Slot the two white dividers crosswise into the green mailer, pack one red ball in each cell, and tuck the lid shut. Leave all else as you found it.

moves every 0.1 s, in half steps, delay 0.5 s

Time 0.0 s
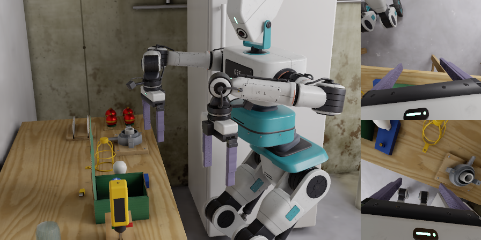C520 R472666664500600500461500592128e474609739 L524659563500600500539500408128e599602564

hold
R500496500 L500496500
R500486500e500486500 L500486500e500486500
R500472500e500470500 L500472500e500470500
R500460500e500460500 L500460500e500460500
R500450500e500456500 L500450500e498458500
R500450500e500456500 L500450500e498456500
R500456500e500456500 L500456500e500456500
R500458500e500456500 L500456500e500456500
R500456500e500456500 L500456500e500456500
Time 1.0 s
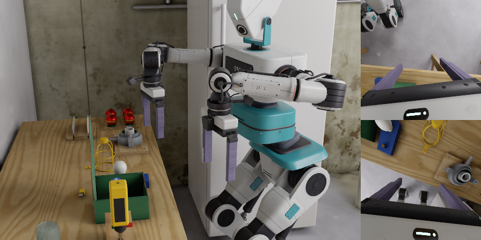C520 R473660664500600500461500592128e474603739 L524653563500600500539500408128e599596564

R500456500e500456500 L500456500e500456500
R500458500e500456500 L500458500e500456500
R500458500e500458500 L500460500e500458500
R500460500e500460500 L500460500e500460500
R500464500e500462500 L500464500e500462500
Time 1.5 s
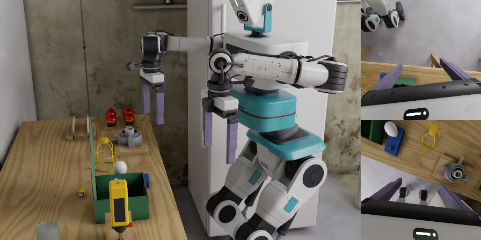C520 R473647664500600500461500592128e474590739 L524640563500600500539500408128e598584564

R500474500e500466500 L500474500e502464500
R500486500 L500488500e502478500
hold
L500500500
hold
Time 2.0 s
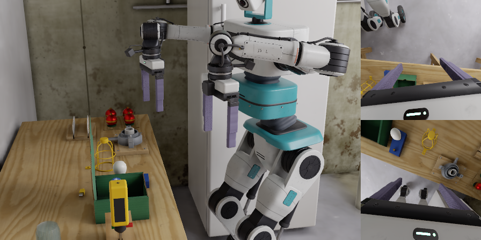C520 R473636664500600500461500592128e474579739 L524628563500600500539500408128e598573564

R500498500
hold
B500500504
B500500512
B500500524
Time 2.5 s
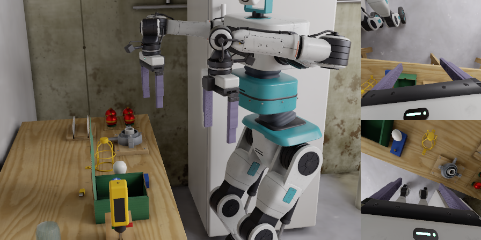C520 R473634664500600500461500592128e474576739 L524627563500600500539500408128e599570564

B500500535
R502500498 L502500498 B500500545
B500500553
L502500500 B500500561
L502500500 B500500567
B500500572
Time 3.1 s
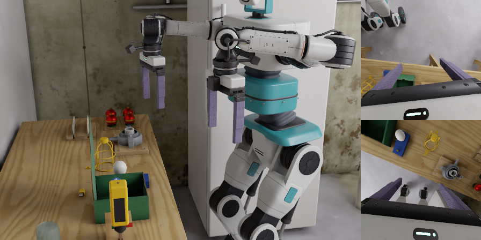C520 R475634658500600500456500590128e472576731 L531627560500600500544500410128e608570565

B500500575
R500498498 B500500577
B500500577
B500500574
B500500570
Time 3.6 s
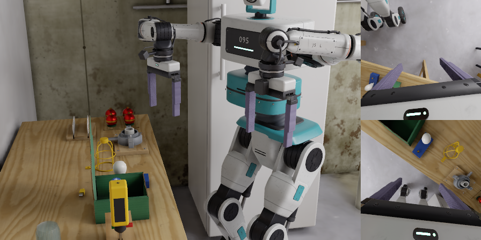C520 R487634634500600500437500578128e468576703 L565627552500600500563500423128e640570575

B500500566
B500500559
R500500502 B500500551
B500500542
R498500500 B500500532
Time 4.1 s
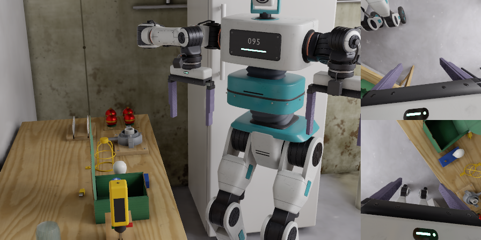C520 R511634608500600500417500556128e473576669 L609627552500600500583500444128e674570596

L498500500 B500500521
R498500500 B500500510
L496500499 B502500498
R498500500 B508500485
B516500473
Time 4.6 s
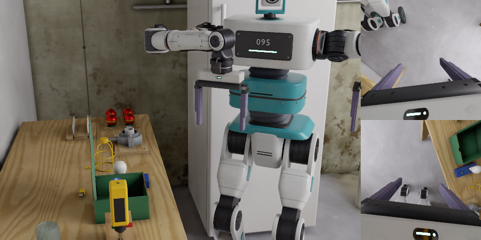C520 R531634595500600500408500538128e480576648 L638627560500600500592500462128e692570614

R496502499 B523499461
L498500498 B528499451
B533498442
L498500500 B538498435
R498502500 L496500499 B541497430
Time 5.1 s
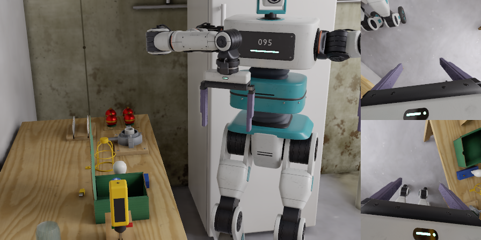C520 R530634594500600500408500538128e478576648 L637627558500600500592500462128e688570608

B542497426
B542497425
B541497427
B540497431
B537498437
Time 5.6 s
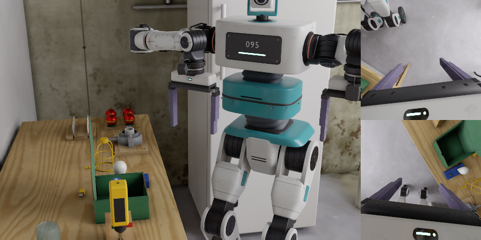C520 R500634592500600500418500557128e459576658 L597627534500600500582500443128e655570569

B532498444
B526499454
R502498500 L504498501 B520499465
L504500499 B513500476
B506500488
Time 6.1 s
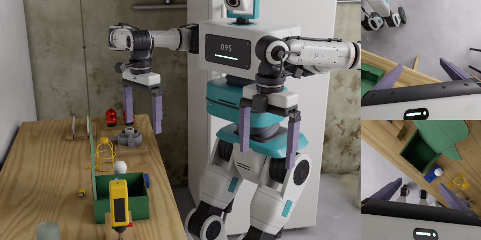C520 R461634600500600500437500578128e441576674 L538627517500600500563500422128e605570536

R504498499 L504500499
hold
hold
hold
R490506528502512502460
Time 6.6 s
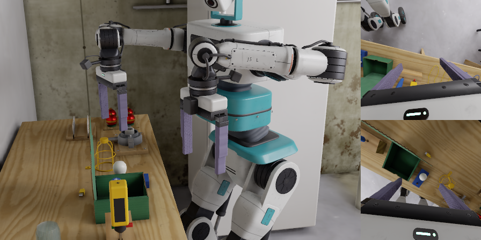C520 R443634608500600500449500586128e435576682 L508627515500600500551500414128e581570526

R479510560505526503460
R466516592505538503460
R457520616507548503500
R455522628509552505500
R455522628511554504500
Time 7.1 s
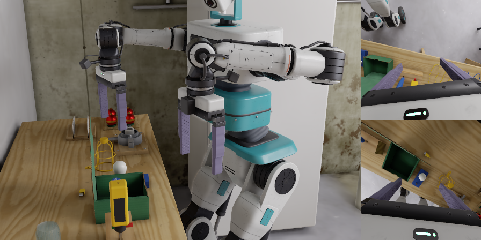C520 R444634609500600500450500586128e435576684 L509627515500600500551500414128e582570526

R457522628511554504500
R457522628511554506500
R455522628509554507460e525502597
R455520628509552509460
R455520626508552511460
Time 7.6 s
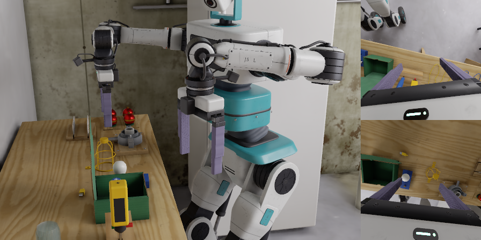C520 R433639638497600506490493599128e432579711 L508627515500600500551500414128e582570526

R455522626508552511460
R455522628508552513460
R455520628508552513461
R455520626508552513500
R456526622510552515500
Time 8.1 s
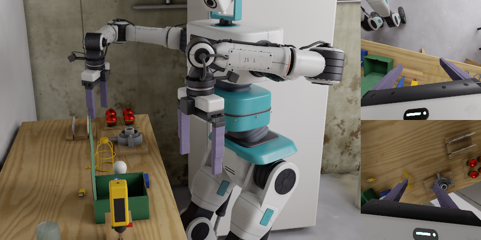C520 R420645673496599516541487590088e439581738 L509627515500600500551500414128e582570526

R462538609510552515500
R469552590508550515500
R476560566507546517500
R483560545506538515500
R492540524504522510500
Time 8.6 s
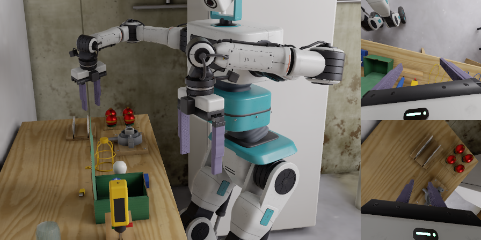C520 R407651708495597525581490557044e451585756 L509627515500600500551500414128e582570526

R497516507501508504500
hold
hold
hold
hold
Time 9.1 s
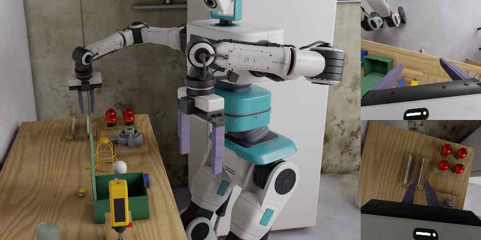C520 R400666728495594534598499518030e454588759 L509627515500600500551500414128e582570526

R498514500
R496532503
R494552503e488502490
R496562503
R498552500
R500536500500500500470
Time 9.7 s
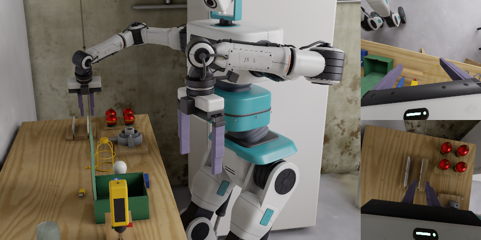C520 R400667728494594533599500516030e454588759 L509627515500600500551500414128e582570526

hold
hold
hold
hold
hold
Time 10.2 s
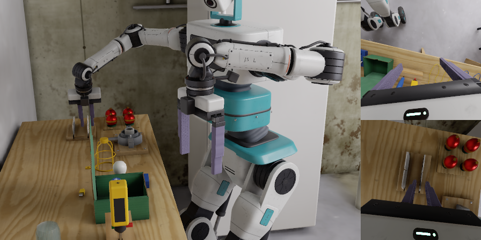C520 R399681729495594534599500516030e451590756 L508627515500600500551500414128e582570526

hold
R500488500 L493502517507494503460
R500470500 L481504535515486508460
R500442500 L470506555524480514460
R502416498500502500500 L460508571531474517500
R504406489498508500500 L457508575535472519460
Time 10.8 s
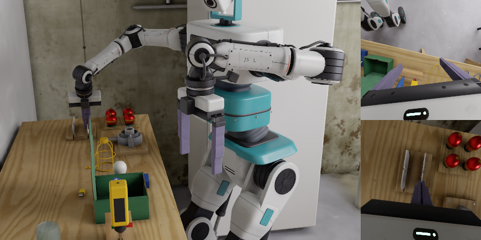C520 R399681729495594534599500516002e451590756 L509627515500600500551500414128e582570526

R508410476494516503500 L455508576536472521460
R517424451487530506500 L455506576536472521460e525512502
R525440429479544509500 L457506575535472519466e523512503
R530458406471558511500 L457504573535472519500
R535470387465568511500 L457504573537474517500
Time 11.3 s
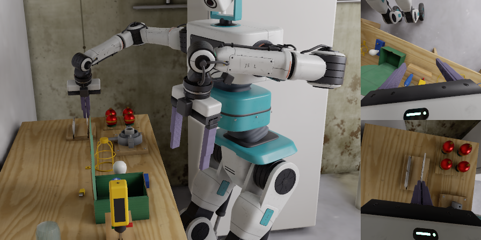C520 R399664728494594532599501514002e454587759 L500629531485596522566526429084e584573525

R538474379465574509500 L457502573539476514500
R538474379465578507500 L457504573541478514500
R538476377462578504500e492492489 L459502573542482512500
R539474375459578498500e490490489 L459502573544484509500
R538472377460578492500 L459502573544484509500
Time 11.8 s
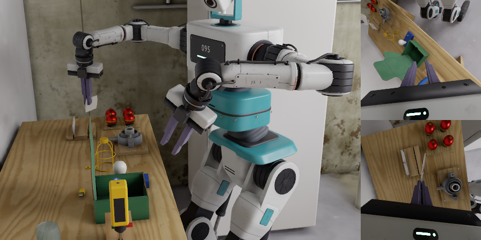C520 R406648706496599513594508467002e453584758 L487630551460580544573557463030e589578526

R538474377459576486500 L461502573544484509500
R539472375459574482500 L460500571546486509500
R538472379460572480500 L460500569546488509500
R531476398466560477500 L464500558537488506500e474554500
R525480415470548478500 L471498547531490505500e484566504
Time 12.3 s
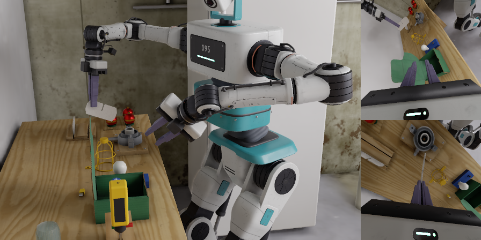C520 R418641672493598482547487413002e450583754 L475631572443553563570572502030e587583525

R524480421473544480500e487496480 L474498542529492506500e488582512
R527478413470550476500e484496472 L469498545533494505500e483594519
R529474402465554473500e478502463 L463496548537494506500e476608530
R522480422472544476500e483504468 L467496537531494505500e483590531
R514488457484526486500 L483498519519496503500e491552522
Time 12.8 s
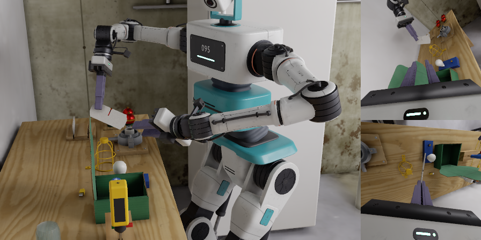C520 R428634643492589455485454413002e444583747 L465631589433523570563568538030e581596525

R505494483491510495500 L493498509e498522510
Le501508504
R498500502500500498500
hold
R500500500
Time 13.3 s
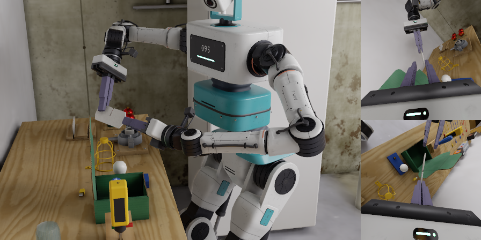C520 R434629622487578438444443440002e439583739 L457630598429501570557558558030e576618531

hold
L495498507
L488496514500498498500
L477498524497498496500
L471498533498498498500e464512506
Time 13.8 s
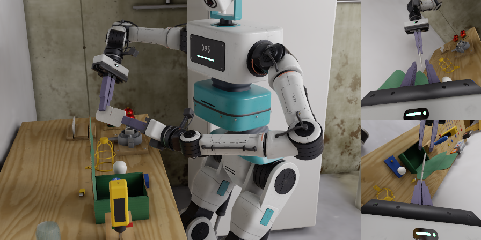C520 R434628622488577437443443441002e440583739 L456630599428500570557558558030e576619532

L469498533e465520509
L472498529e467518511
R500500500 L480500517e479512509
L493502507500500498470e493508505
L500502500e502506502
L502500498e504506501
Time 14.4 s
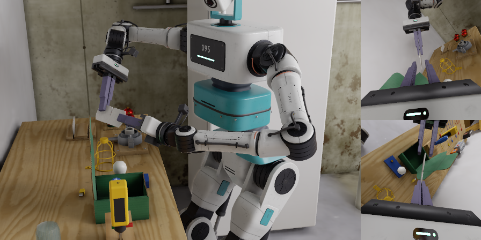C520 R434628622488577437443443441002e439583739 L451629605428502569557557559030e569621532

hold
hold
hold
hold
hold
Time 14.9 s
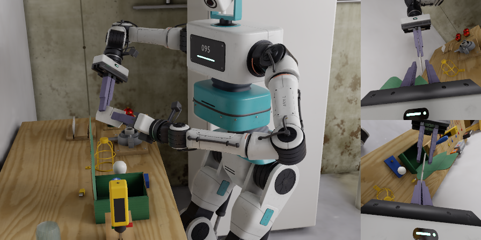C520 R434628622488577437443443441002e439583739 L448629608427502569558557559026e566624534

hold
R500500500500500500528 L498500502
hold
hold
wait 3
R500498502
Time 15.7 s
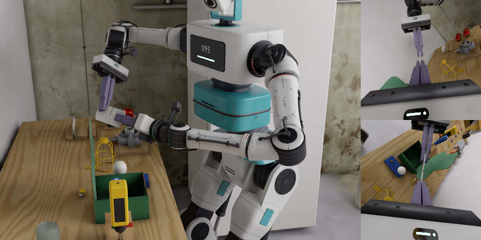C520 R434628622487577437443443441002e440583739 L447629608428502569558557559002e566624534

R506486511 L502498498e505506505
R510474525502502502500 L505492495e509506505
R500476551508508499500 L518478485498500502500e521494495
R483488575516512496500 L528462473495500505500e532478485
R461510599521518493500 L530456471486500514500
R443534614525522492500 L526456474474502526500
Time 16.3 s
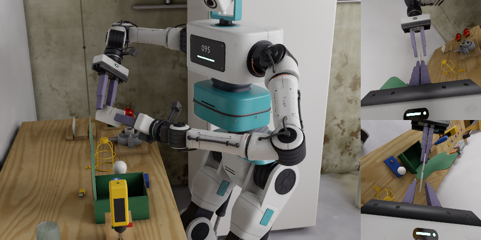C520 R435628622488577437443443441030e440583740 L447629608428502569558557559002e567625534

R435544619527524492500 L518466483458502543500
R435546619529524491500 L511476490446502555500
R436546621531526491500 L505478495440502560500
R434544622529526493500 L503480495437502562500e503514508
R434542622529524493500 L503482495435502565500e504514510
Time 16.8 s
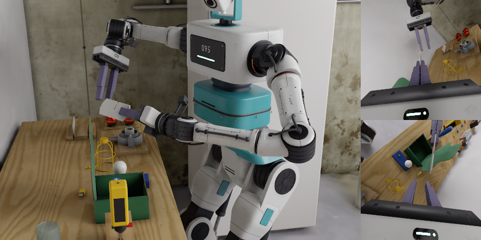C520 R429626642483585449434452442030e447582751 L453621602427503569553566553002e575620532

R436542621529524491500 L506482497435502565500e504518512
R438542621529526491500 L503482495437500564500e502520512
R438542621529526493500 L503482495437500564500
R437542619529524493500 L503482495435502565500
R439544615531524493500e485502482 L503482495435500565500
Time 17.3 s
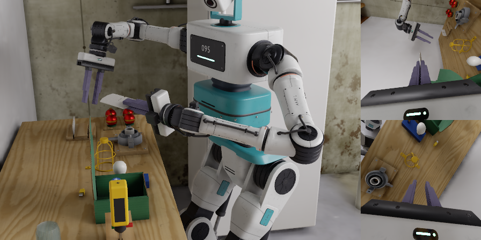C520 R411638675482596478418473449030e453583758 L456614600427502569506600504002e577624534

R447554601532524495500e476502475 L503482495435500565500
R456564584530524497500e475506469 L506482497437500562500
R467570564528522500500 L504482497442500558500
R478566542523518503500 L504486497453500548500
R489542520514510502500 L502492498472500527500
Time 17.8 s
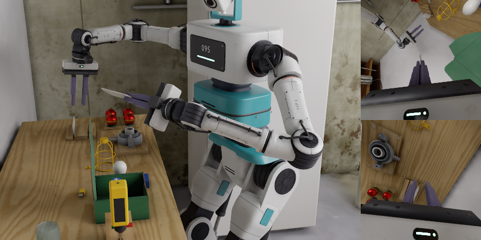C520 R393650708488599508407492465030e452585757 L457609599427501569451569447002e577630538

L500498498491500509500
hold
hold
R498516500
R498532500
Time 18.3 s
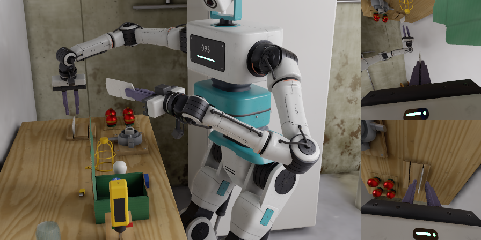C520 R384667727495594533401501484030e445588749 L458604598427500569431503427002e576634541

R500550500
R502560498
R502548500
R500528500498500500470
hold
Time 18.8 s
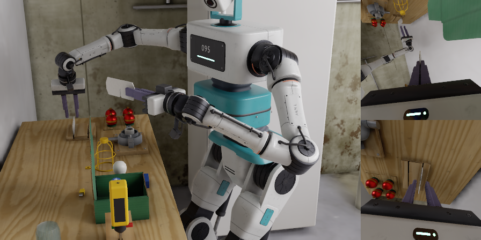C520 R384670727495594534401500484030e445589748 L458604598427499569431500427002e576634541

hold
hold
hold
hold
hold
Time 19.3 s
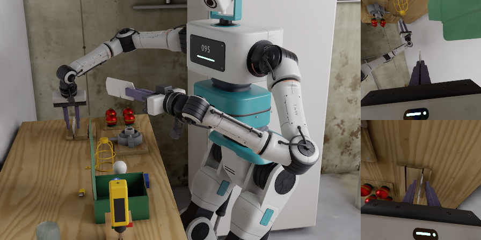C520 R384681727495594534401501484030e444592746 L458604598427500569431500427002e576634541

hold
R500488500
R500470500
R500442500
R502416500
R506406489500494500500
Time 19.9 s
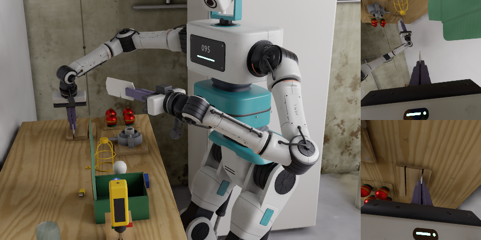C520 R384681727495594533401500484002e444592746 L458604598427500569431500427002e576634541

R514408476500486498500
R525420454499476496500
R538434433497466494500
R551450413495456495500e502482500
R559462398493448495500e497484496
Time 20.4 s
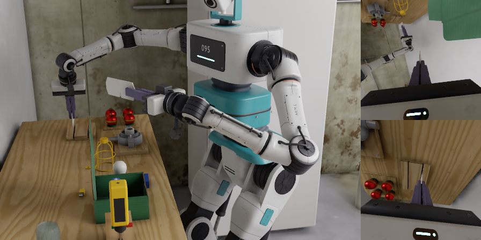C520 R385664726494594533402500482002e446588750 L458604598427499569431500427002e576634541

R565466387491442493500e492486489
R567468384491442493500 L500500500
R569470384493442493500
R569468382493440495500 L500500500498500500500
R567468382495440497500 L501500494498502500500
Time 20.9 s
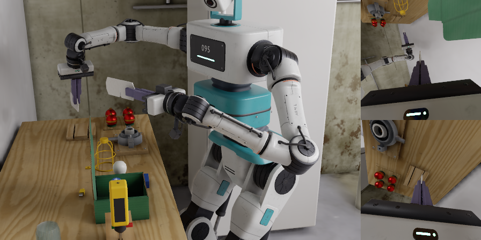C520 R396646706486595526414501448002e447583751 L458604598427499569431500427002e576634541

R567468384496440499500e468480436 L502498486500508500500
R567466382496442503500e469474432 L503498465500518498500
R569466384497442505500e472474421 L502496449500526500500
R569468384499440506500e476472411 L499494456500528500500
R567466382499440508500 L492494475500524500500
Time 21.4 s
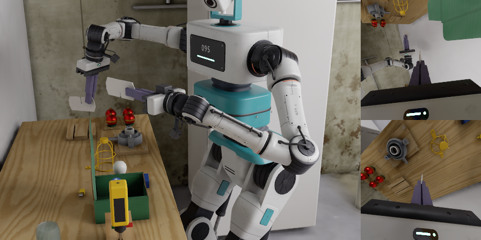C520 R416637674479597511456500410002e441579741 L458604597428500569431500428002e576634541

R567466384497442509500 L482500503500518500500
R566468389497444507500 L472506529500510500500
R558470402499450506500 L464508554500504500500e461504512
R547476422499460506500 L460508567
R526486456498478502500 L462508567
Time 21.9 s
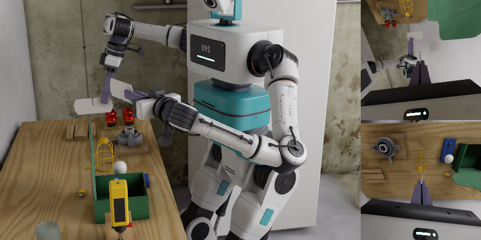C520 R435627642472596496512499401002e434572717 L458603587444500583417500444002e564633540

R508496487498492500500 L468508556
L483504531
hold
hold
hold
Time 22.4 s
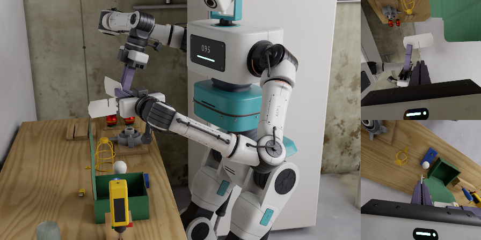C520 R449620619470594484550501414002e434567696 L449605601449500586414500449002e552635544

L498504502
L499508504
L499514504502500502500
L499520504
L498526502502500502500
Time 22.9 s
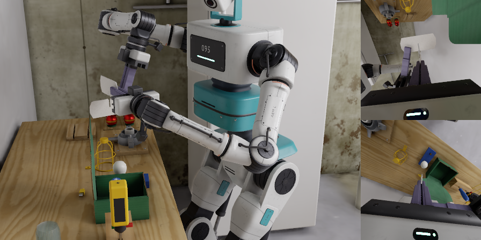C520 R449620619471594483551500414002e434567697 L446606605449500586414500449002e550635546

L498532500
L500542500
L500548500
L500544500
L500534498e507504503
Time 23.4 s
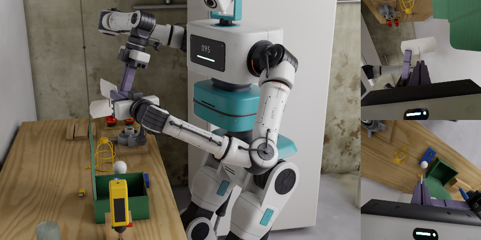C520 R449620619471594483551500414002e434567697 L446610606449498586414500449002e551638548

L500518500
L500508500498500500528
hold
hold
hold
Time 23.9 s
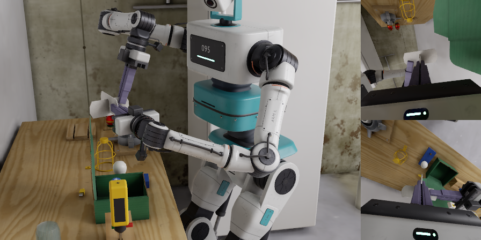C520 R449620619471594483551500414002e434567697 L446621606449497586414500449002e553642551

hold
hold
hold
hold
L509500482
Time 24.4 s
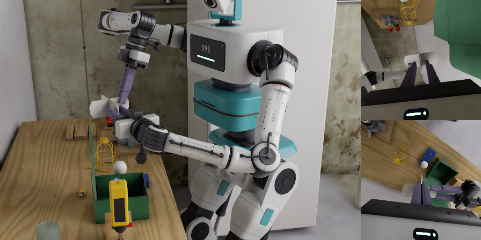C520 R449620619471594483551500414002e434567697 L446622606449498586414499449030e553642551

R506504497500496500500 L522500462498500498510
R532514483502482500500 L539494441489502494500
R560528466504466497500 L553486425476502490500
R579540451504452497500 L565474413457504484500
R584550440503442495500 L573468408442506479500e532388416
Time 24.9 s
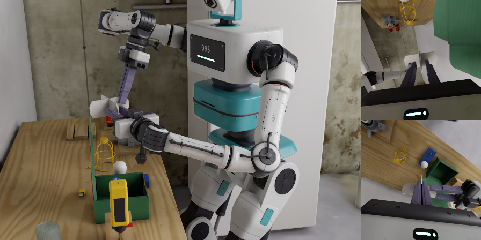C520 R449620619471594483551500414002e434567697 L446622605449498586414499449030e554642551

R562558440501438496500 L576472405435506474500
R531562441499438496500 L580482403433506472500
R495566440498436498500e498546490 L580498401433508472500
R465570441496436499500e496548503 L581516398433508472500
R436574441496438499500 L581536396433510470500
